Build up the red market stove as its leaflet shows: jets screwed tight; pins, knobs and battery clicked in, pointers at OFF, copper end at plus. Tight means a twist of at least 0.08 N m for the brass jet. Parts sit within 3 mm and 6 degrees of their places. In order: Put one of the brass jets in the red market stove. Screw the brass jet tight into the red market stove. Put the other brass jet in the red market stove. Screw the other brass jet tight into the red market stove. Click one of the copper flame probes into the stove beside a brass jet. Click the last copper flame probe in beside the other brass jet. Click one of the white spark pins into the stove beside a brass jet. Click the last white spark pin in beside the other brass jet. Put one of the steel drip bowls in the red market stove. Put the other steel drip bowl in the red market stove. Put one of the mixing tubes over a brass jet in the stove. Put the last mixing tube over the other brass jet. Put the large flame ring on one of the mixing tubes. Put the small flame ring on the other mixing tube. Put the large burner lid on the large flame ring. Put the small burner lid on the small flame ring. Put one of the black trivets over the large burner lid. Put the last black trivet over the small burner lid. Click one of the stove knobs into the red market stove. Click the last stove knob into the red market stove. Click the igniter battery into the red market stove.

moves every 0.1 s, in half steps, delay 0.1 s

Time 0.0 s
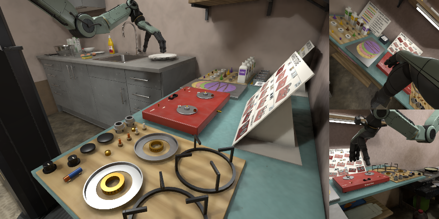C525 R483529523500600500590500457115t519487648i527625649m505626650r484626645e407494464

hold
R498502493
R496504480500496500500
R493508458500492500500
R489514433500490500500
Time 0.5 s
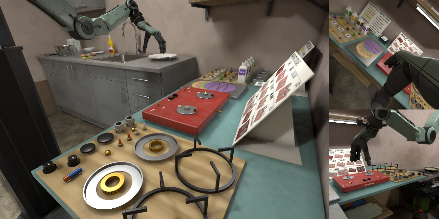C525 R482530521500600500591500459115t519487648i527625649m505626650r484626645e406496462

R484520412500486500500
R481522401500484500500
R481524394500484500500
R480524392499482502500
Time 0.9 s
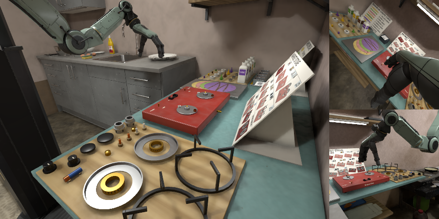C525 R478534501500600501595500469115t519487648i527625649m505626650r484626645e400510447

R479524394497482501500
R481524394498484499500
R481526394500484500500
R481524394499482502500
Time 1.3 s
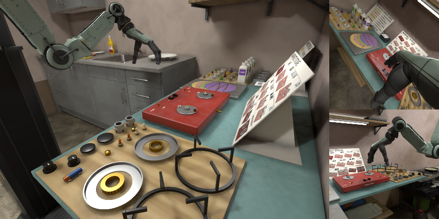C525 R474539478501600501598499482115t519487648i527625649m505626650r484626645e391522427

R481524394497482501500
R481524394498484499500
R479524394500484500500
R479524394500484500500
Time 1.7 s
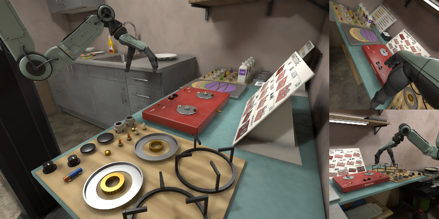C525 R470545454500600500600500496115t519487648i527625649m505626650r484626645e378528410

R481524396498484499500
R480524398497484501500
R483522401498484499500
R485520408500486500500
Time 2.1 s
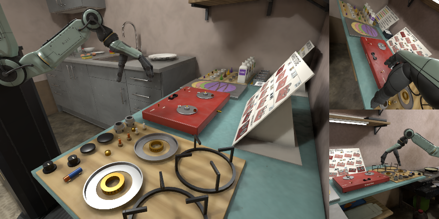C525 R466549434500600500600500508115t519487648i527625649m505626650r484626645e364530400

R484520412500486500500
R483520414498486499500
R485520415498488499500
R485520415497488501500
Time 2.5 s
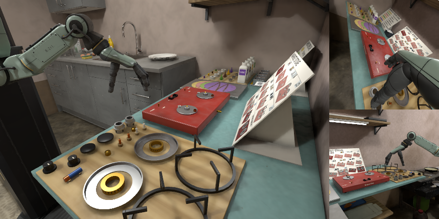C525 R462554412500600501598499520115t519487648i527625649m505626650r484626645e354529399

R485520415497486501500
R485520415497486501500
R485520415498486499500
R485518413498486499500
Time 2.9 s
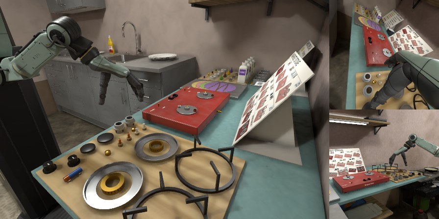C525 R458558393500600501595499531115t519487648i527625649m505626650r484626645e353529403

R483520408497486501500
R482522403499484504500
R484522404499484502500
R486520411497486501500
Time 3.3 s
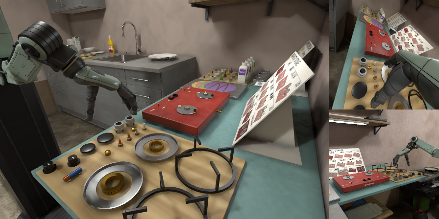C525 R454563372501600501591499542115t519487648i527625649m505626650r484626645e360529403

R488516430497490501500
R492510455497494501500
R495504477497496503500
hold
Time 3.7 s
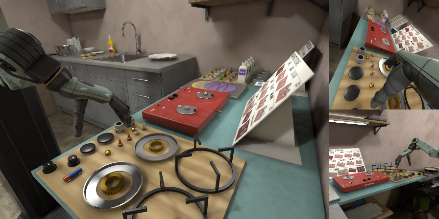C525 R452566359501600501588499548115t519487648i527625649m505626650r484626645e367529397

hold
R500500500500500500500
R500500500
hold
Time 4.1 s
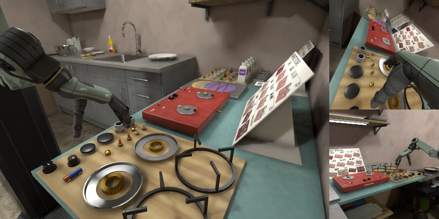C525 R452566359500600500587500549115t519487648i527625649m505626650r484626645e367529397

hold
R501500503
B500500499
B500500498
R500500500 B500500497
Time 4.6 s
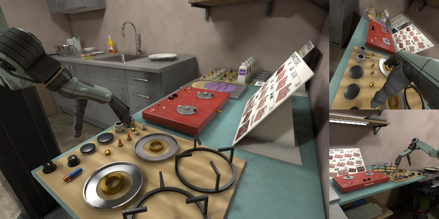C525 R452566359500600500587500549115t519487648i527625649m505626650r484626645e367529397

R501500503 B500500496
B500500495
R502500505500498500500 B500500495
R504500508 B500500495
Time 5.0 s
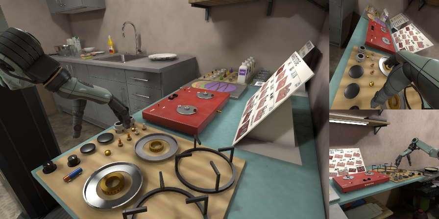C525 R452566358500600500588500548115t519487648i527625649m505626650r484626645e367529397

R504500508500498500500 B500500494
R504500508500498500500 B500500493
R504500508500498500500 B500500493
R503500510500496500500 B500500493
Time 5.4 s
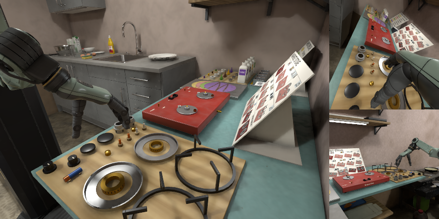C525 R451566358500600500588500548115t519487648i527625649m505626650r484626645e367529396

R505500510 B500500492
R507500511500498500500 B500500491
R504500512500498500500 B500500490
R506498513500496500500 B500500490
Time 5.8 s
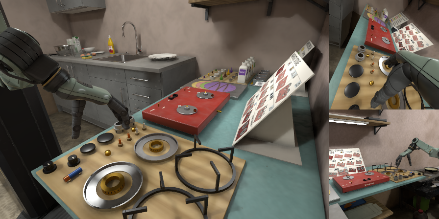C525 R451566357500600500588500547115t519487648i527625649m505626650r484626645e367529396

R507498515500496500500 B500500490
R507500515500496500500 B500500489
R506500515501496498500 B500500488
R507500515501496498500 B500500487
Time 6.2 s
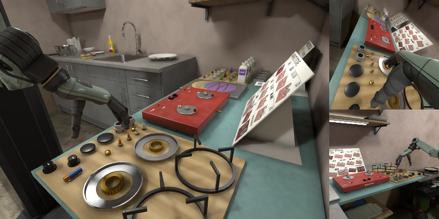C525 R451566357500600500588501547115t519487648i527625649m505626650r484626645e366529395

R509500518500494500500 B500500487
R509500518500494500500 B500500487
R508500520502494501500 B500500486
R510500520502496501500 B500500485
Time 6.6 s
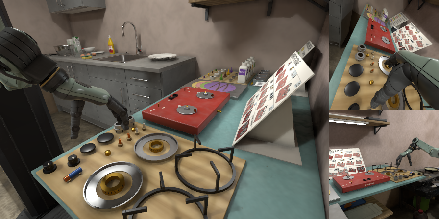C525 R451566357500600500588500547115t519487648i527625649m505626650r484626645e366529395

R510500520500496500500 B500500485
R509500522500494500500 B500500485
R509500522501494498500 B500500484
R511500523501494498500 B500500483
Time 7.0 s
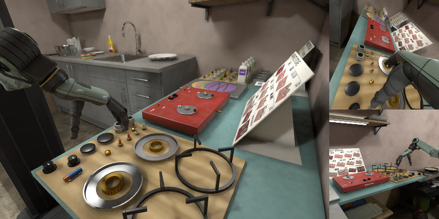C525 R451566357499600500588501547115t519487648i527625649m505626650r484626645e365529394

R511500523500494500500 B500500483
R512500525500492500500 B500500483
R512500525500492500500 B500500482
R512500525500494500500 B500500481
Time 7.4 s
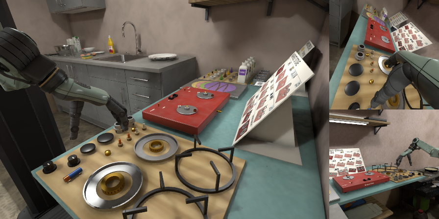C525 R451566356500600500588500547115t519487648i527625649m505626650r484626645e364529393

R512498525501494498500 B500500481
R512498527503492499500 B500500481
R512500527502492501500 B500500480
R513500530500492500500 B500500480
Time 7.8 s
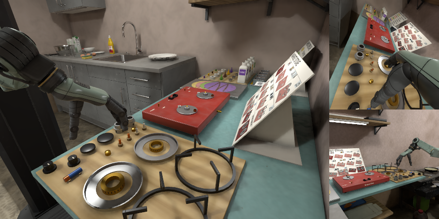C525 R450566356500600500589500546115t519487648i527625649m505626650r484626645e364529393

R515500530500492500500 B500500480
R515500530500492500500 B500500479
R514500528501492498500 B500500478
R513500530501492498500 B500500478
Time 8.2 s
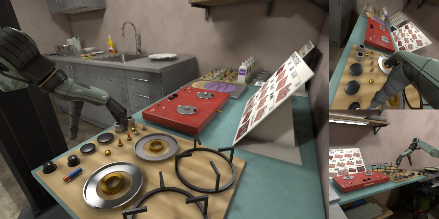C525 R450566356499600500589501546115t519487648i527625649m505626650r484626645e363529392

R514500532500492500500 B500500478
R516500533500490500500 B500500478
R516500533502490501500 B500500478
R516500533503492499500 B500500477
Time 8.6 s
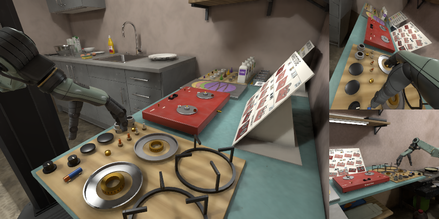C525 R450566356500600499589501546115t519487648i527625649m505626650r484626645e362529391

R517500531501492498500 B500500477
R514500532500490500500 B500500477
R516498535500490500500 B500500477
R516498533501492498500 B500500476
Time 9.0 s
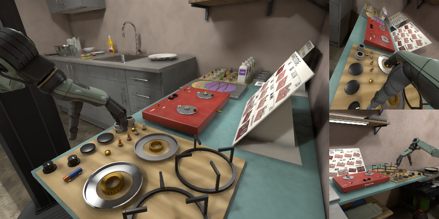C525 R450566355500600500589501546115t519487648i527625649m505626650r484626645e361529390

R516500533501492498500 B500500476
R516500535502490501500 B500500476
R517500536502490501500 B500500475
R517500536500490500500 B500500475
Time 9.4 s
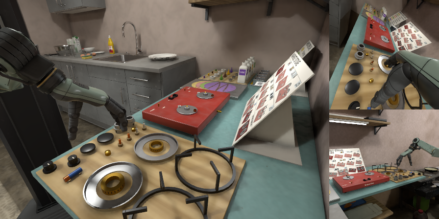C525 R450566355500600500589500546115t519487648i527625649m505626650r484626645e360529389

R517500537501490498500 B500500475
R517500537501490498500 B500500475
R517500537500490500500 B500500475
R517500536500490500500 B500500475
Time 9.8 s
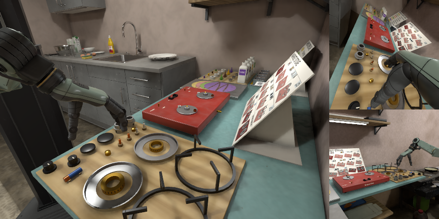C525 R450566355500600500589500546115t519487648i527625649m505626650r484626645e359529388

R519500536503490499500 B500500475
R519500538503490499500 B500500475
R517500537500490500500 B500500475
R517500537500490500500 B500500475
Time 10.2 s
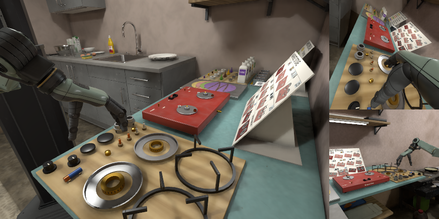C525 R450566355500600500589500546115t519487648i527625649m505626650r484626645e359529386

R517500537501490498500 B500500475
R517500537501490498500 B500500474
R517500537502490501500 B500500474
R517498537502490501500 B500500475
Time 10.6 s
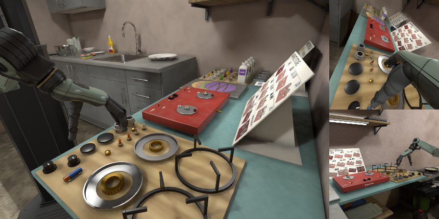C525 R450566355500600499589500546115t519487648i527625649m505626650r484626645e358529386

R519498538501490498500 B500500475
R519500538501490498500 B500500475
R517500537500490500500 B500500475
R517500536500490500500 B500500475
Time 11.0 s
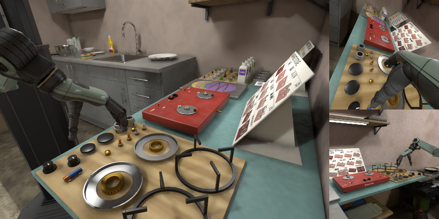C525 R450566356500600500589500546115t519487648i527625649m505626650r484626645e357529385

R517500536503490499500 B500500475
R517500536503490499500 B500500475
R517500537500490500500 B500500475
R517500537500490500500 B500500475
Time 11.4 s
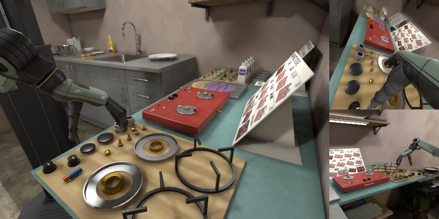C525 R450566355500600500589500546115t519487648i527625649m505626650r484626645e357529384

R517500537500490500500 B500500476
R517500536501490498500 B500500476
R517500536501490498500 B500500476
R517498536502490501500 B500500476
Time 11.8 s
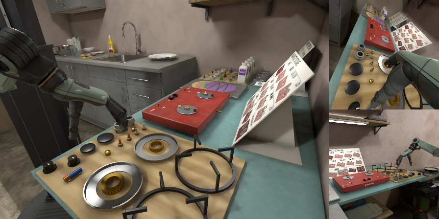C525 R450566356500600499589500546115t519487648i527625649m505626650r484626645e356529383

R517498536502490501500 B500500477
R517500536501490498500 B500500477
R516500535501490498500 B500500477
R516500535500492500500 B500500477
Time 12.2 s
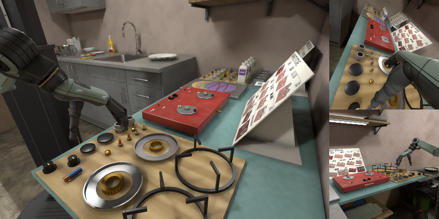C525 R451566356500600500588500547115t519487648i527625649m505626650r484626645e356529382

R516500535500492500500 B500500478
R516500535502490501500 B500500478
R514500532503490499500 B500500478
R514500532501492498500 B500500478
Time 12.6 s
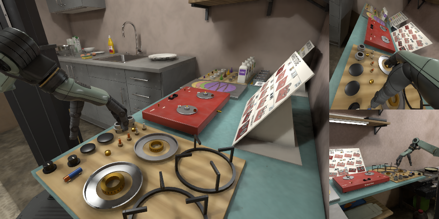C525 R451566356499600500588501547115t519487648i527625649m505626650r484626645e356529382

R514500532500492500500 B500500479
R514498532500492500500 B500500479
R514498532500490500500 B500500480
R515500530501490498500 B500500480
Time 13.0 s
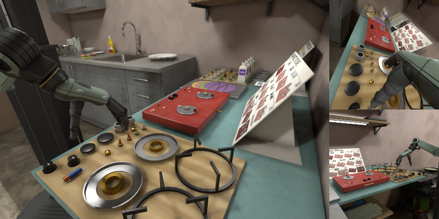C525 R451566357500600500589500546115t519487648i527625649m505626650r484626645e355529382

R515500530501492498500 B500500481
R513500530502492501500 B500500481
R514500528502492501500 B500500481
R514500528500494500500 B500500481
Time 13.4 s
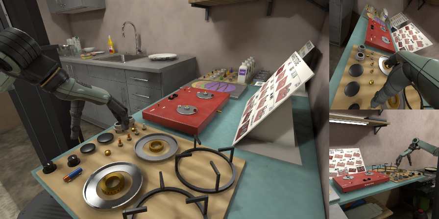C525 R451566357500600500588500547115t519487648i527625649m505626650r484626645e355528381

R512500527500494500500 B500500482
R512498527501492498500 B500500483
R512498527501492498500 B500500483
R512500527500492500500 B500500484
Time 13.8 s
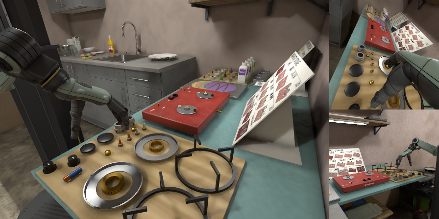C525 R451566357500600500588500547115t519487648i527625649m505626650r484626645e355528381

R512500525500494500500 B500500484
R511500525500494500500 B500500485
R511500523500494500500 B500500485
R511500523503494499500 B500500486
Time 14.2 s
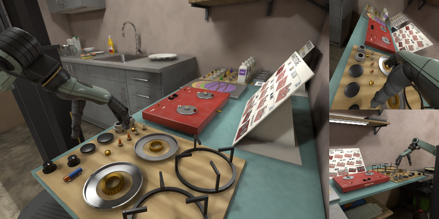C525 R451566358500600499588501548115t519487648i527625649m505626650r484626645e355528381

R509500522503494499500 B500500486
R510500520500494500500 B500500487
R510500520500494500500 B500500487
R510500520500494500500 B500500488
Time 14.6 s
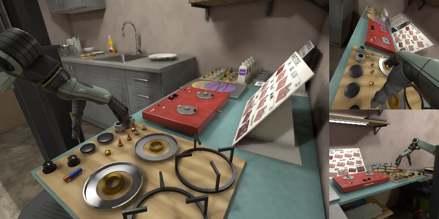C525 R451566358500600500588500548115t519487648i527625649m505626650r484626645e355528381

R508498520500494500500 B500500488
R508498520 B500500489
R507500517501496498500 B500500489
R507500515500496500500 B500500490
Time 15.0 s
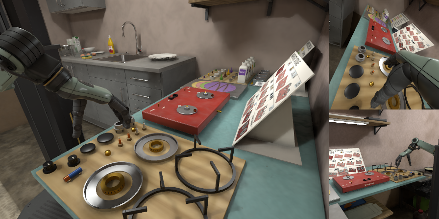C525 R452566359500600500588500548115t519487648i527625649m505626650r484626645e355528381

R507500515500496500500 B500500491
R507500515500496500500 B500500492
R506500515500496500500 B500500492
R504500512500496500500 B500500492
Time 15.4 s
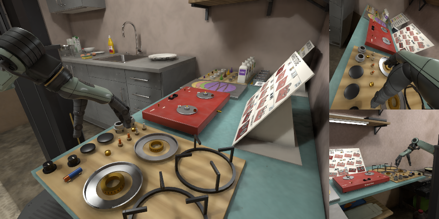C525 R452566359500600500587500549115t519487648i527625649m505626650r484626645e355528381

R504500512500496500500 B500500493
R504500512 B500500494
R504500512501498498500 B500500495
R503500510503496499500 B500500495
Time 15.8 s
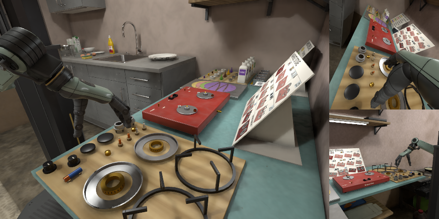C525 R452566359500600499587501549115t519487648i527625649m505626650r484626645e355528381

R504500508 B500500495
R504500506500498500500 B500500496
R504500508 B500500497
hold
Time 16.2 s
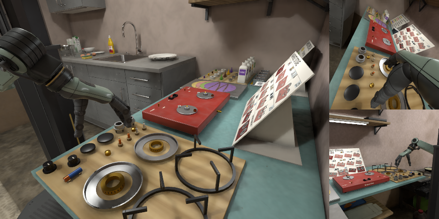C525 R452566360500600500587500549115t519487648i527625649m505626650r484626645e355528381

R501500504500498500500 B500500498
R501500504
R500500500
R497498490500502500500
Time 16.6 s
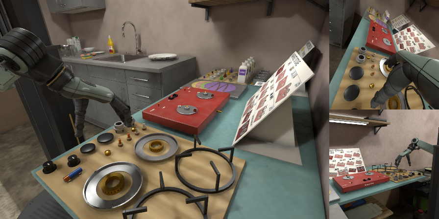C525 R452566360500600500587500550115t519487648i527625649m505626650r484626645e355528381

R494498487500504500500 B499500500
R495500490 B498500500
R496502492 B497500501
R498500493 B496500501
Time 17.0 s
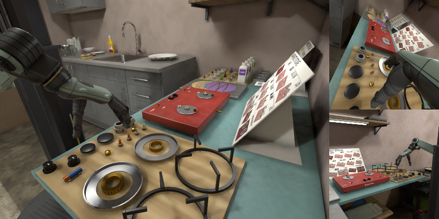C525 R452566358500600500588500548115t519487648i527625649m505626650r484626645e355528381

R496500492 B495500500
R495500490 B494500500
R494500487 B493500500
R494500487 B492500500
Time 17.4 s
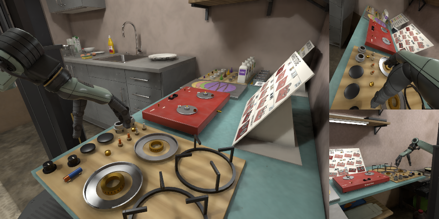C525 R452566359500600500587500548115t519487648i527625649m505626650r484626645e356528382

R494500485 B492500500
R493498485 B491500500
R493498483 B490500500
R492500480 B490500500
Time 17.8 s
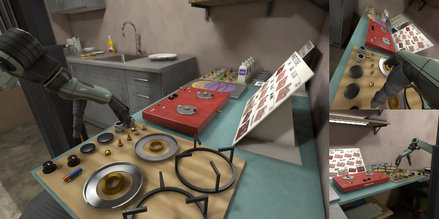C525 R452566359500600500587500549115t519487648i527625649m505626650r484626645e357528385

R492500480 B489500500
R491500478 B488500500
R491500478 B487500500
R491500478 B487500501
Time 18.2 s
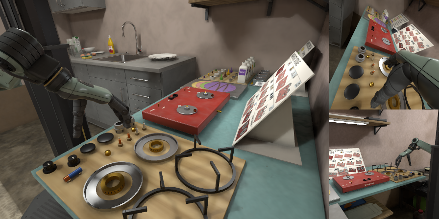C525 R452566359500600500587500549115t519487648i527625649m505626650r484626645e359527388

R489500475 B486500501
R488500475 B486500500
R488500475 B485500500
R488500473 B485500500
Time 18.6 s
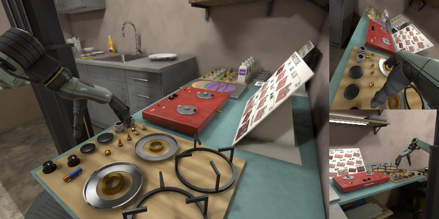C525 R452566359500600500587500549115t519487648i527625649m505626650r484626645e362527392

R489500471 B484500500
R489500471 B484500500
R487500470 B484500500
R487500470 B484500500
